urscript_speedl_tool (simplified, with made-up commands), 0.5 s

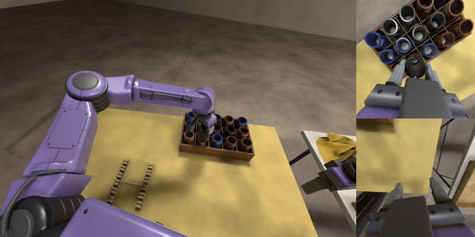R 459 480 122, 0 100 0, 100 0 9, 72. L 129 508 391, 22 96 17, 59 0 -81, 53. Base. Head 18 49. Camera 700, 0 75 66, 100 0 0

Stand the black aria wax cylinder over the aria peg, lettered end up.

right: speedl(in_tool([0.000, 0.000, 0.000, 0.00, 0.00, 0.00]), a=5)
right: rq_move(58)
left: speedl(in_tool([-0.030, -0.001, 0.106, 0.00, 0.00, 0.00]), a=5)
left: rq_move(126)
set_base([0.000, 0.000, 0.000])
set_head([0.00, 0.00])
